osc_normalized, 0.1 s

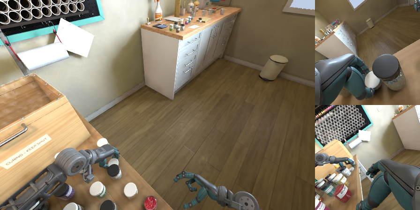R 338 -153 42, -1 93 -38, 100 1 0, 81, tips 15 -1 124, 24 95 125, 7 95 125, -10 40 66. L 555 121 15, 1 0 -100, -62 79 -1, 33, tips 15 -22 124, 24 -74 126, 6 -65 124, -11 -43 56. Base. Camera 238 -22 678, 67 -19 -71, -28 -96 0

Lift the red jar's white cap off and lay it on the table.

[0.000, 0.000, 0.000, 0.000, 0.000, 0.000, -0.69, 0.000, 0.000, 0.000, 0.000, 0.000, 0.000, 0.000, 0.000, 0.000, 0.000, 0.000, 0.000, 0.000, 0.000, 0.000, 0.000, 0.000, 0.000, 0.20, -0.015, 0.116, 0.016, 0.007, -0.102, 0.013, 0.001, -0.053, 0.006, 0.000, 0.000, 0.000, 0.000, 0.000, 0.000]
